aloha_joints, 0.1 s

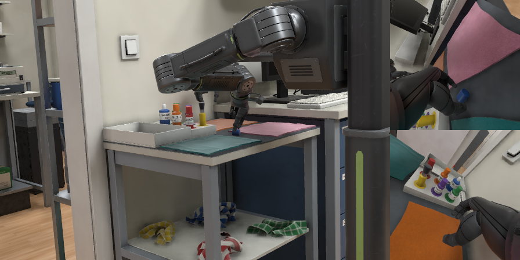R joints 77 34 -75 62 102 -64 -45, 640 -161 907, 0 0 -100, 41 91 0, 44, tips 12 11 105, 20 67 105, 6 67 105, -8 34 56, -18 33 50. L joints 71 22 -98 118 29 -65 36, 421 -63 831, 31 14 -94, -41 91 0, 25, tips 13 -14 104, 13 -65 106, 5 -36 62, -8 -34 55, -18 -33 50. Torso joints 678. Base. Camera -671 1260 1095, 69 -71 -15, -72 -69 -5
[1.240, 0.377, -1.713, 2.052, 0.513, -1.131, 0.624, 0.30, 0.013, -0.014, 0.104, 0.013, -0.065, 0.106, 0.005, -0.036, 0.062, -0.008, -0.034, 0.055, -0.018, -0.033, 0.050, 1.339, 0.594, -1.301, 1.083, 1.778, -1.112, -0.782, 0.55, 0.012, 0.011, 0.105, 0.020, 0.067, 0.105, 0.006, 0.067, 0.105, -0.008, 0.034, 0.056, -0.018, 0.033, 0.050, 0.678, 0.000, 0.000, 0.000]

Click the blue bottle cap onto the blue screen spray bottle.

[1.220, 0.378, -1.726, 2.035, 0.490, -1.106, 0.616, 0.31, 0.013, -0.013, 0.105, 0.013, -0.065, 0.106, 0.005, -0.036, 0.062, -0.008, -0.035, 0.055, -0.017, -0.033, 0.049, 1.339, 0.594, -1.301, 1.083, 1.778, -1.112, -0.782, 0.54, 0.012, 0.011, 0.105, 0.020, 0.068, 0.105, 0.005, 0.067, 0.105, -0.008, 0.034, 0.056, -0.017, 0.033, 0.050, 0.678, 0.000, 0.000, 0.000]
